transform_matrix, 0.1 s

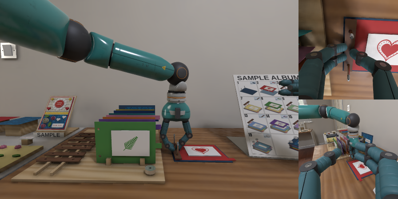R 629 -16 214, -22 98 0, 98 22 0, 26, tips 0 -22 146, 12 21 146, -12 20 146. L 604 256 23, 3 2 -100, 55 -83 -1, 4, tips 0 11 144, 12 -10 145, -12 -10 145. Base. Head 36 4. Camera 173 53 213, 81 58 -8, 58 -81 0
right matrix: -0.002 0.976 -0.216 0.629 -0.005 0.216 0.976 -0.016 1.000 0.003 0.005 0.214; gripper: 0.026; thumb: 0.000 -0.022 0.146; index: 0.012 0.021 0.146; middle: -0.012 0.020 0.146
left matrix: 0.832 0.554 0.025 0.604 0.553 -0.833 0.023 0.256 0.034 -0.005 -0.999 0.023; gripper: 0.004; thumb: 0.000 0.011 0.144; index: 0.012 -0.010 0.145; middle: -0.012 -0.010 0.145
base: 0.000 0.000 0.000
head: 0.620 0.077

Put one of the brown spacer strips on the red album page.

right thumb: 0.000 -0.021 0.145; middle: -0.012 0.021 0.146
left matrix: 0.832 0.554 0.027 0.604 0.553 -0.833 0.023 0.256 0.035 -0.005 -0.999 0.048; gripper: 0.014; thumb: 0.000 0.015 0.145; index: 0.012 -0.014 0.147; middle: -0.012 -0.014 0.147
